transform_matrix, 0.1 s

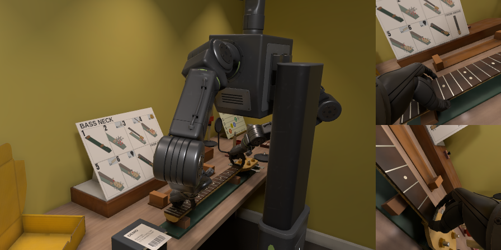R 216 -312 20, 2 -34 -94, 100 5 0, 18, tips 13 18 104, 13 61 105, 5 36 54, -8 34 50, -18 34 45. L 197 127 5, 2 -44 -90, -100 -5 0, 34, tips 12 -8 105, 12 -71 105, 5 -38 53, -8 -36 47, -18 -35 43. Base. Camera -350 892 525, 56 -79 -24, -81 -59 3
right matrix: -0.047 0.999 0.015 0.216 0.939 0.050 -0.341 -0.312 -0.342 -0.002 -0.940 0.020; gripper: 0.018; thumb: 0.013 0.018 0.104; index: 0.013 0.061 0.105; middle: 0.005 0.036 0.054; ring: -0.008 0.034 0.050; little: -0.018 0.034 0.045
left matrix: 0.043 -0.999 0.017 0.197 -0.897 -0.046 -0.439 0.127 0.440 0.004 -0.898 0.005; gripper: 0.034; thumb: 0.012 -0.008 0.105; index: 0.012 -0.071 0.105; middle: 0.005 -0.038 0.053; ring: -0.008 -0.036 0.047; little: -0.018 -0.035 0.043
base: 0.000 0.000 0.000

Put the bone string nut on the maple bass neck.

right matrix: -0.047 0.999 0.018 0.216 0.959 0.050 -0.278 -0.313 -0.279 0.004 -0.960 0.021; gripper: 0.003; thumb: 0.014 0.032 0.101; index: 0.015 0.047 0.102; middle: 0.005 0.037 0.053; ring: -0.008 0.035 0.048; little: -0.018 0.035 0.044
left matrix: 0.043 -0.999 0.016 0.197 -0.897 -0.046 -0.439 0.127 0.439 0.005 -0.898 0.005; gripper: 0.019; thumb: 0.014 -0.022 0.104; index: 0.014 -0.056 0.104
